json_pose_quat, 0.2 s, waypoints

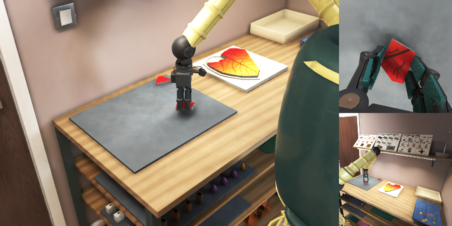R 653 -38 60, 0 0 -100, -63 78 0, 48. Base. Camera -217 861 855, 60 -57 -56, -70 -71 -3
{"arm": {"position": [0.653, -0.038, 0.060], "rotation": [0.001, 0.333, -0.943, -0.001], "gripper": 0.048}, "base": [0.000, 0.000, 0.000]}

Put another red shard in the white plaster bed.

{"arm": {"position": [0.692, -0.123, 0.087], "rotation": [0.000, 0.272, -0.962, -0.001], "gripper": 0.039}}
